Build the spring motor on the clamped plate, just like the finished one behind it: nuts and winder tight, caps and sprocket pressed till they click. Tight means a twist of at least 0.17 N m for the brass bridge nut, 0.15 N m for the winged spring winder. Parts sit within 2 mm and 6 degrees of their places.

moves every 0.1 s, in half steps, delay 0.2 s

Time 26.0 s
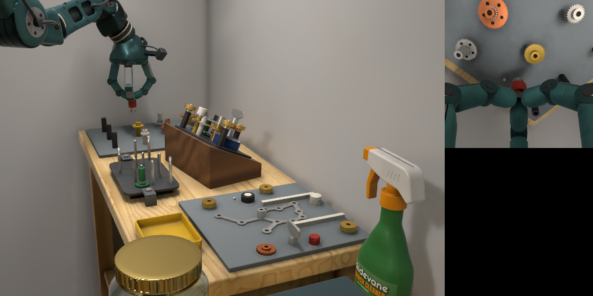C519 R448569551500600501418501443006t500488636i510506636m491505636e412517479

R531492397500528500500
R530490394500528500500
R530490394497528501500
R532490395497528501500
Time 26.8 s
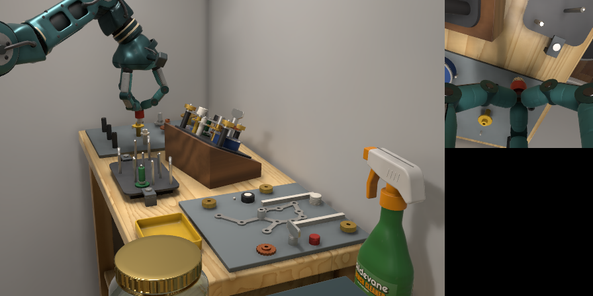C519 R460565509500600501402500480006t500488636i510506636m491505636e407525455

R530490394500528500500
R531490397497528501500
R531492397497528501500
R531492400498528499500
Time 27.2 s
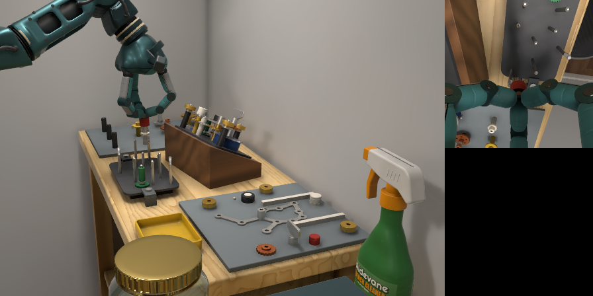C519 R466563487500600501400500501006t500488636i510506636m491505636e403526446

R526494408498526499500
R523500425498524499500
R514518450
R508532472498506499500
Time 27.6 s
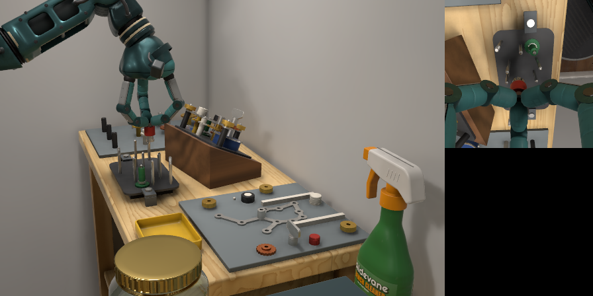C519 R472562467500600501402500520006t500488636i510506636m491505636e399526443

R503526488t500503498i494496495m505497497
R502510497i494496495
Ri494496495
Ri494496495
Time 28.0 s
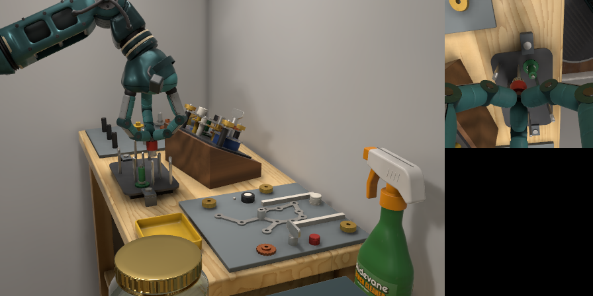C519 R474566462500600500403500524006t500488636i510506636m491505636e398526442

hold
R499504502
R498508503
R499512502
R499512502
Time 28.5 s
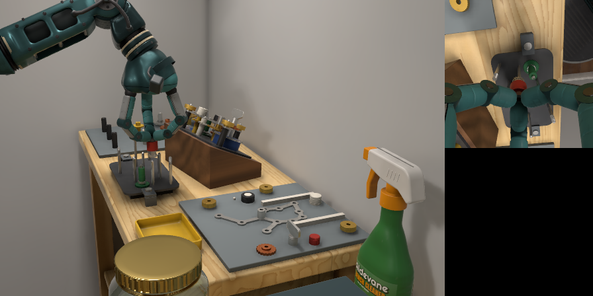C519 R474567462500600500403500524006t500488636i510506636m491505636e397526442

R500512500
R500512500
R501510498
R501510498
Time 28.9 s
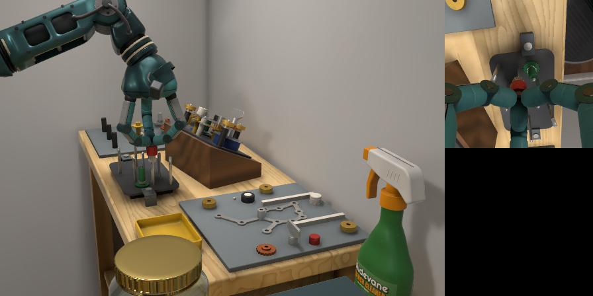C519 R473569462500600500403500524006t500488636i510506636m491505636e397526441

R501512498
R500512500
R500512500i495495495
R500512500500498500500i495495495
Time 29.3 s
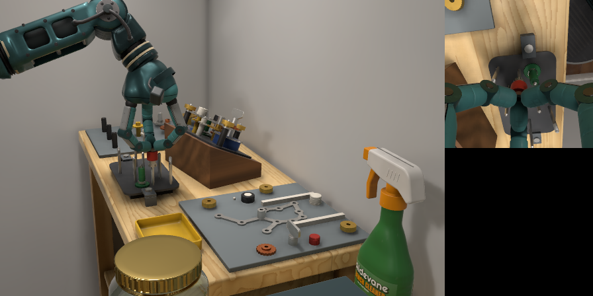C519 R474572462500600500403500524006t500488636i510506636m491505636e397526441

R500512500i495495495
R500510500i495495495
R500510500i495495495
R500512500i495495495
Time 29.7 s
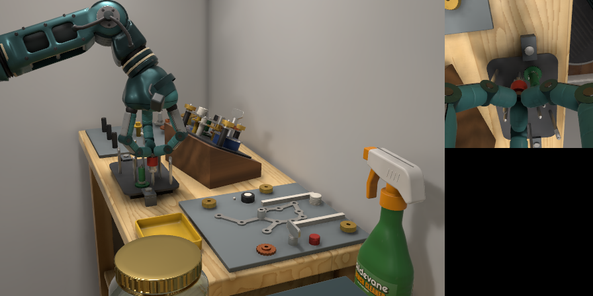C519 R474574462500600500403500524006t500488636i510506636m491505636e396526441

R500512500i495495495
R500512500i495495495
R500510500i495495495
R500512500i495495495
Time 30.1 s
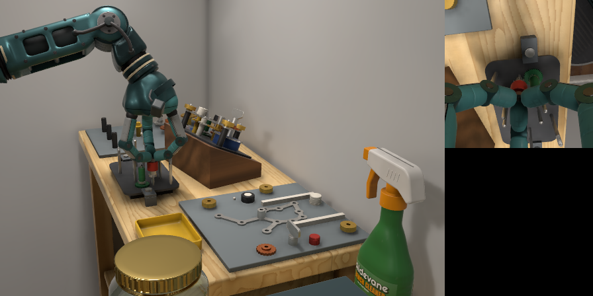C519 R474576462500600500403500524006t500488636i510506636m491505636e396526441

R500512500i495495495
R500510500i495495495
R500506500i495495495
Ri495495495
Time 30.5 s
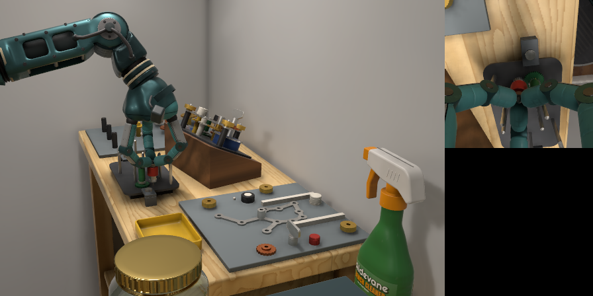C519 R473579462500600500403500524006t500488636i510506636m491505636e395526441

Ri495495495
Ri495495495
Ri496496496m503498497
Rt500501499i499499499m501499499
Rt500499500i501500500m499500500
Rt500498500i501501500m499501500
Rt500497500i502501500m498501500
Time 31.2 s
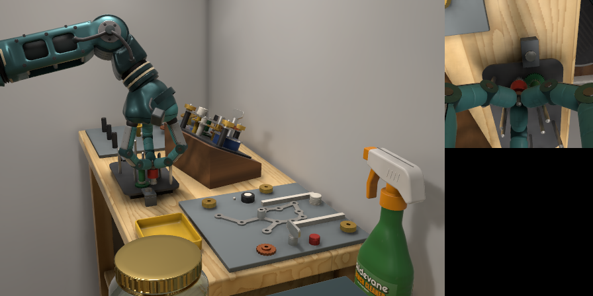C519 R473580462500600500403500524006t500488636i510506636m491505636e395526441

Rt500497500i503502500m496502500
hold
hold
R502496501
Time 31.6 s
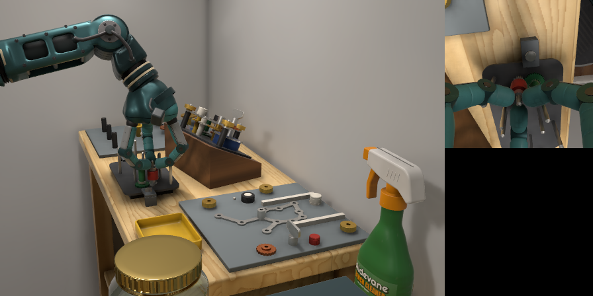C519 R473580462500600500403500524011t500485636i512507636m489506636e395526441

R501476503
R499454509t500497500i503501500m497502500
R496440530500498500500t500496500i504502500m496502500
R495440553500494500500
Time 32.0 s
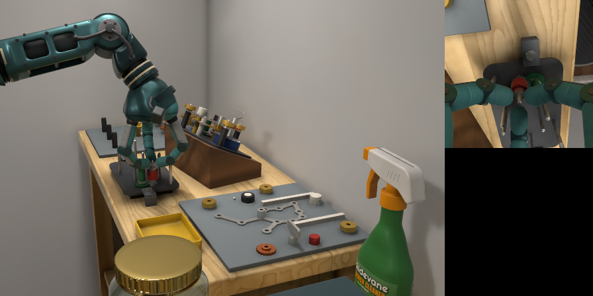C519 R474578462500600500403500524014t500485636i514508636m487508636e396526441

R493454569499484502500
R491470579499474502500
R489476590501470503500
R489474601502470501500
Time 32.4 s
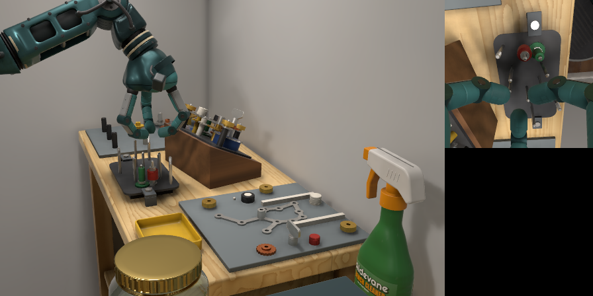C519 R473566472501600500402501519022t500481636i517510636m483510636e400526443

R489474606502472501500
R488478608502472501500
R489480609502472501500
R489484609500472500500
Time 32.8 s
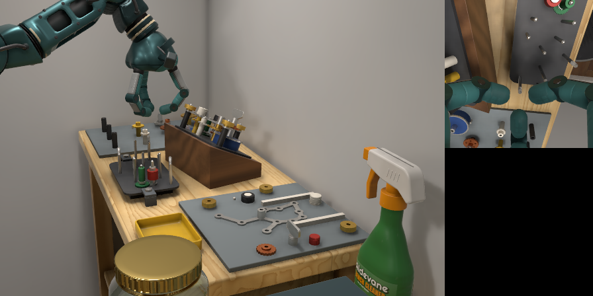C519 R471561492500600500400500498023t500481636i517510636m483510636e407525450

R487490609500472500500
R487494609502472501500
R488498610502472501500
R489502609503472499500
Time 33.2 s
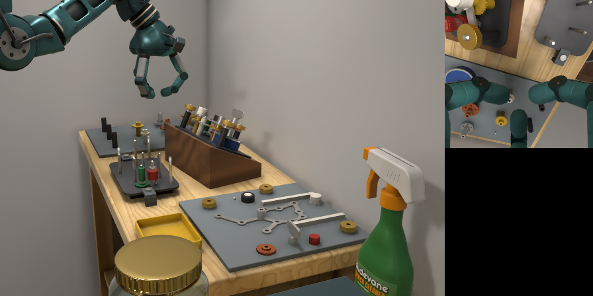C519 R468558514500600499403500478023t500481636i517510636m483510636e413523461

R488508608503472499500
R488510608503472499500
R488512610502472501500
R488514608502474501500
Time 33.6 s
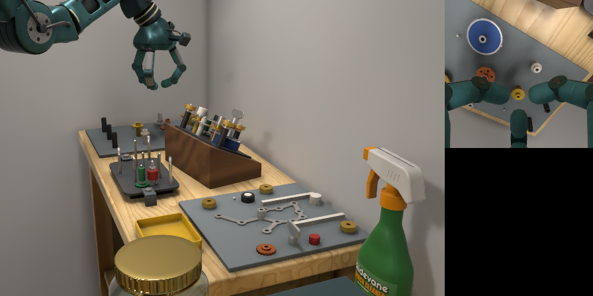C519 R466559537500600499409500459023t500481636i517510636m483510636e418518475

R488514599501474498500
R490514585501474498500
R494522560503482499500
R498530534
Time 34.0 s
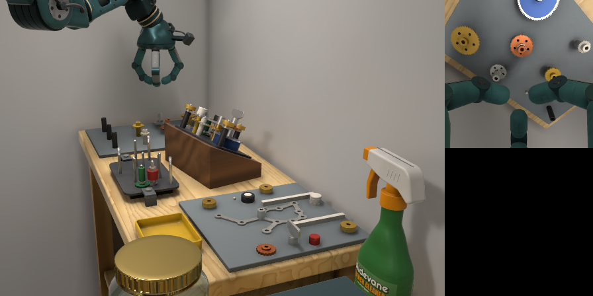C519 R464561559500600499419499442023t500481636i517510636m483510636e421508489

R500524512
hold
R500502500
hold
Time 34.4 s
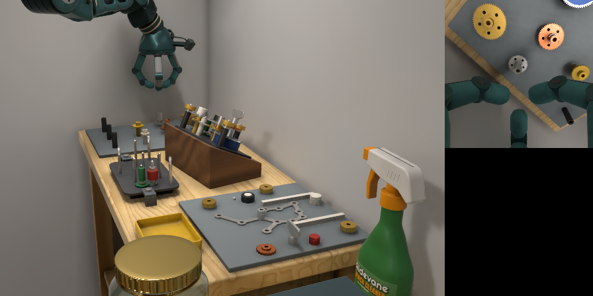C519 R463566568500600500424500435023t500481636i517510636m483510636e423503496

hold
hold
R501510498e502510501
R501526498e502526501
R500540500e502538501
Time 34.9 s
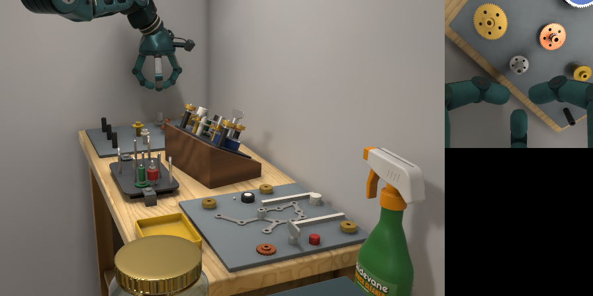C519 R463566568500600500424500435023t500481636i517510636m483510636e423503496

R500540500e502542501
R501530503e502534501
R500514500
hold
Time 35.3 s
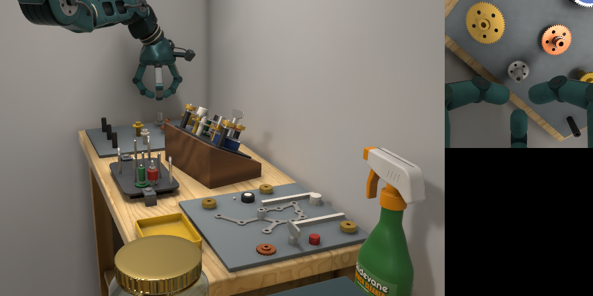C519 R463573568500600500424500435023t500481636i517510636m483510636e423509496

hold
hold
hold
R502518501t500502500i498499500m502499500
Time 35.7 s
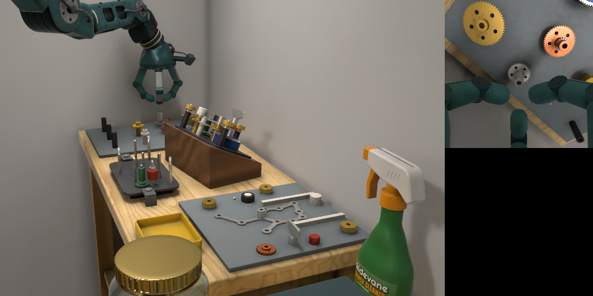C519 R463575568500600500424500435023t500481636i517510636m483510636e423512496

R503534499i498499499m503499499
R503540499i499499500m502499500
R501534498500500500500t500502499i498499499m502499499
R500522500t500504498i495497497m505497497
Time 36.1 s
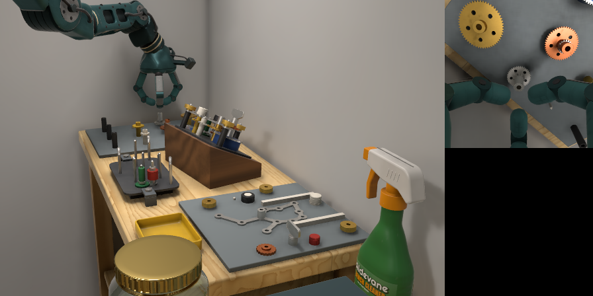C519 R463578568500600500424500435020t500482636i516509636m484509636e423511496

Rt500501500i499500500m501499500
Rt500499501i501500501m499501501
Rt500500501i500500502m500500502
Rt500504501i497498501m503498501
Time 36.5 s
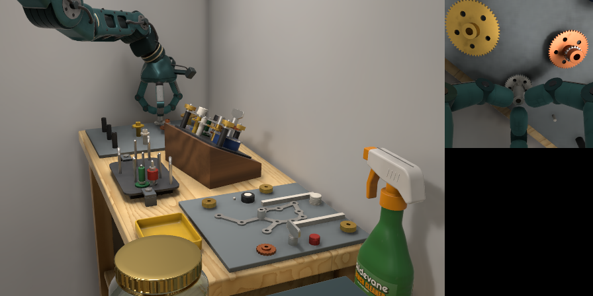C519 R463583568500600500424500436013t500485635i513508634m487507634e424510498

Ri497498501
Rt500504500i496498500m504498500
Rt500504500i496498500m504498500
Rt500499500i496498500m502499500
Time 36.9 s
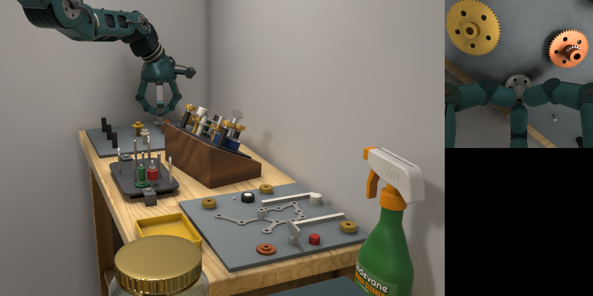C519 R463583568500600500424500435009t500488636i512507636m489506636e423510498

Rt500501499i497499498m503498498
Rt500502497i496498496m504498496
hold
Rt500504498i496498497m504498497
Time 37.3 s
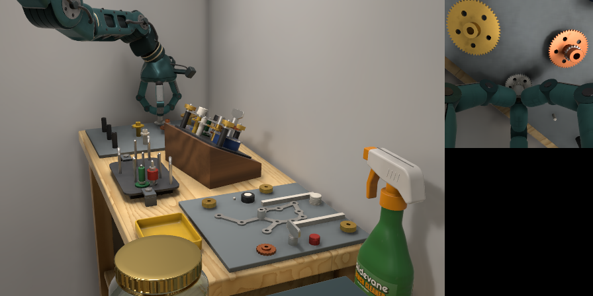C519 R463583568500600500424500435007t500488636i510506637m490506636e423510498

hold
Rt500505498i495497497m505497497
Ri494496496m506496496
R500496500t500506497
R501476498t500506496i493495495m507495495
R501450494
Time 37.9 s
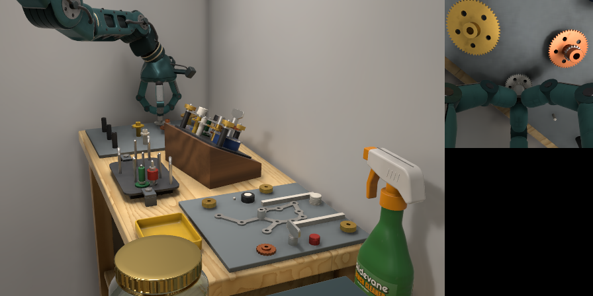C519 R463583567500600500424500436006t500488636i510506636m490505636e423510497

R503434472t500507496i492495494m508495494
R502434443500502500500
R502452417499510502500
R502474405499518502500
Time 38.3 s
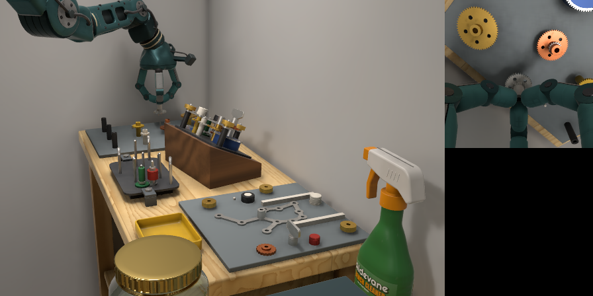C519 R463573564500600500423500436006t500489637i510506636m491505636e422514494

R504488394497522501500
R504492387498520499500
R503492384497518501500
R502492382497518501500
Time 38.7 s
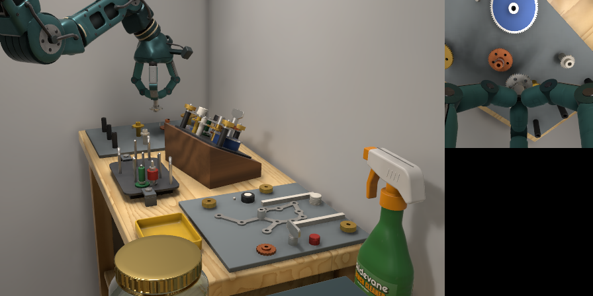C519 R464567544500600500416500445006t500489637i510506637m491505636e419524480

R504490383499518502500
R504490383500518500500
R505490385498516499500
R503490384497516501500
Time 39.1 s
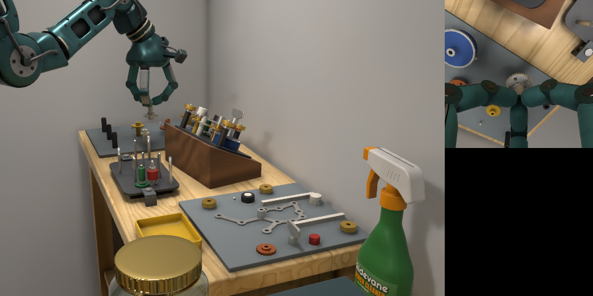C519 R464565520500600501410500456006t500489637i510506637m491505636e413531463

R503492384497518501500
R505492385498518499500
R503490384498516499500
R505490385499516502500
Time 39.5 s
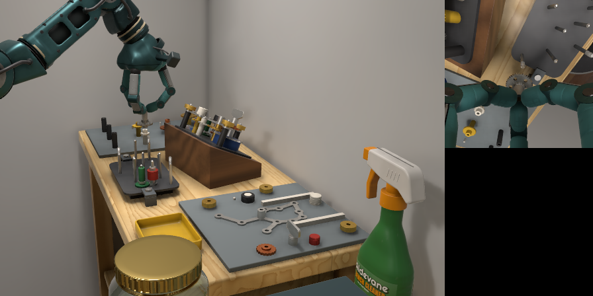C519 R465563496500600500405500468006t500489637i510506637m491505636e406534450

R503492392499518502500
R502498405498518499500
R502516433
R501532461
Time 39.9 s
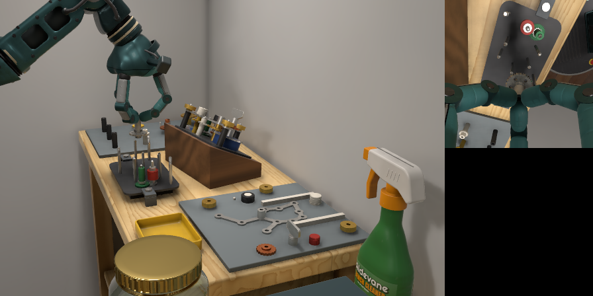C519 R465561473500600501402500479006t500489637i510506637m491505636e398535442

R501528484
hold
hold
R500500500t500507494i492494493m508494494
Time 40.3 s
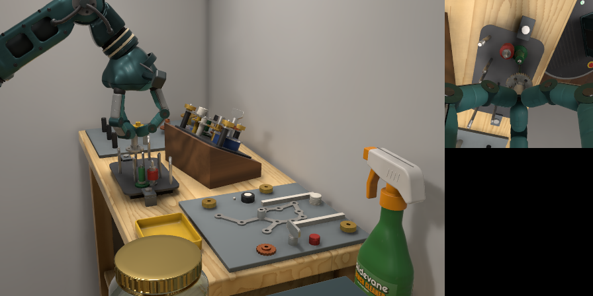C519 R465566465500600500402500482006t500489637i510506637m491505636e392535439

Ri492494493m507494494
R497504501500502500500i492494493m507494494
R496508502i492494494m507494494
R497510501i492494494m507494494
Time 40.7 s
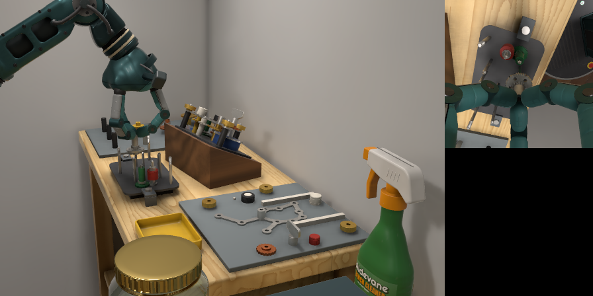C519 R465566465500600500402500482006t500489637i510506636m491505636e391535439

R498510499i492494494m507494494
R500510500i492494493m507494494
R500512500i492494493m507494494
R500512500i492494493m507494494
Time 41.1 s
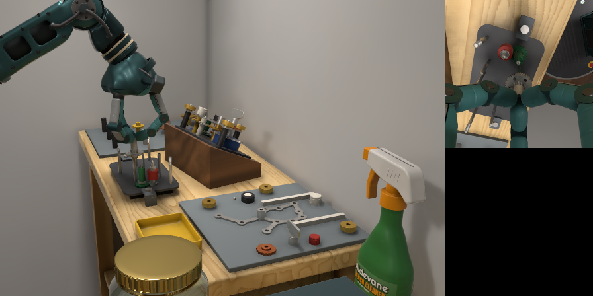C519 R465568465500600500401500483006t500489637i510506637m491505636e390534439

R498510499i492494493m507494494
R498510499i492494493m507494494
R500512500i492494493m507494494
R500512500i492494493m507494494
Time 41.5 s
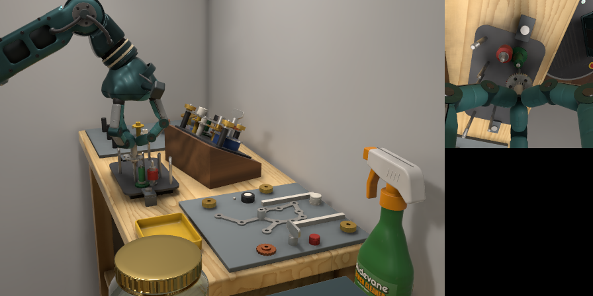C519 R465571465500600500401500483006t500489637i510506637m491505636e390534438

R500510500i492494493m507494494
R500510500i492494493m507494494
R500512500i492494493m507494494
R500512500i492494493m507494494
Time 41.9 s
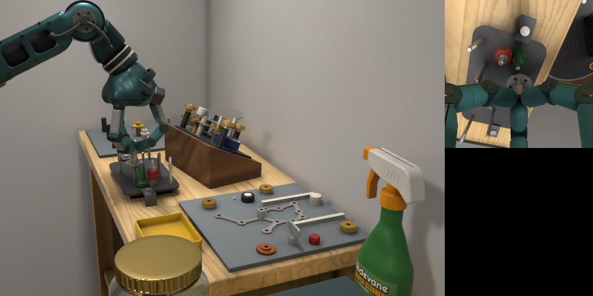C519 R465573465500600500401500483006t500489637i510506637m490505636e389534438

R500510500i492494493m507494494
R500510500i492494493m507494494
R500510500i492494493m507494494
R500512500i492494493m507494494
